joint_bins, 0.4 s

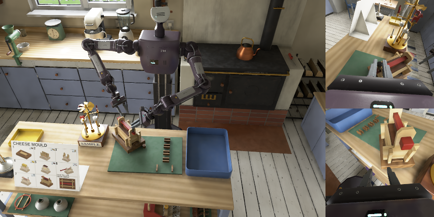R joints 37 95 -96 127 5 0 -128, 345 -229 118, 51 52 -69, 71 -70 0, 42. L joints 64 22 -76 78 -41 4 -120, 574 -106 221, 19 -80 -57, -96 -26 5, 14. Torso joints 819. Base. Camera 1736 245 1409, -75 -10 -66, -11 99 -2

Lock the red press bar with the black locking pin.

128 128 128 128 128 128 128 98 126 127 125 128 132 124 124 0 128 128 128 128
